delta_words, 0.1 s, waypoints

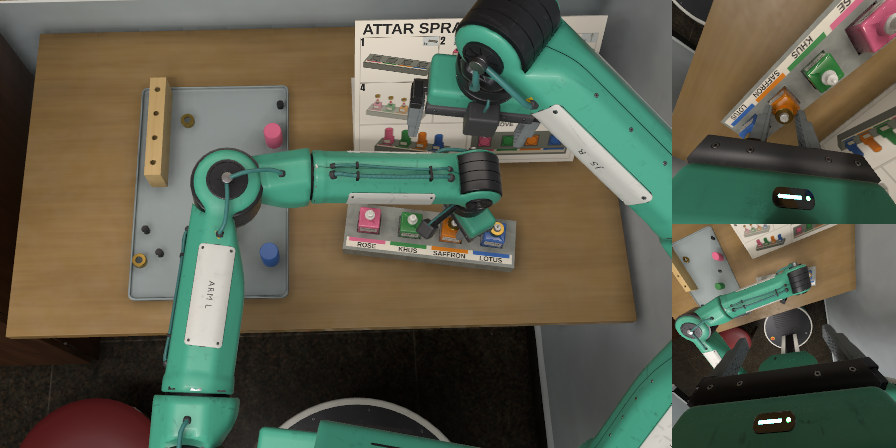R 149 783 375, -1 100 0, 99 1 -11, 110. L 210 1263 425, 0 100 0, -49 0 87, 35. Base. Camera 1344, 0 95 32, 100 0 0

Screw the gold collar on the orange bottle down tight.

R right 0 tipaway 0 L left 1 away 1 ccw 31 B501499500
